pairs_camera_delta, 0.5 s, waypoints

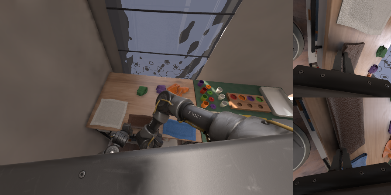R 61 252 787, 8 -3 100, 11 -99 -3, 6. L -131 229 801, 8 -4 100, 12 -99 -4, 5. Base. Head -6 57. Camera 1545, 0 -54 -84

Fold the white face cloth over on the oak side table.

R: position x=+1 y=+0 z=+0 rotation rx=+0.0 ry=+0.1 rz=+0.0 grip=+16 | L: position x=+0 y=+0 z=-2 rotation rx=+0.0 ry=-0.1 rz=+0.0 grip=+17 | base forward=+0 left=+0 turn_left=+0.0
